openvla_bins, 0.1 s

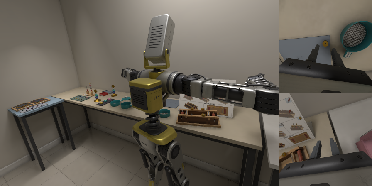R 686 37 866, 52 45 72, 77 11 -63, 29. L 167 47 1490, 11 95 30, -58 -18 80, 41. Base. Camera 592, -11 -95 -31

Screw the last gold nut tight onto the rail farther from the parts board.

128 128 128 128 128 128 67 128 128 128 128 128 128 96 128 128 128
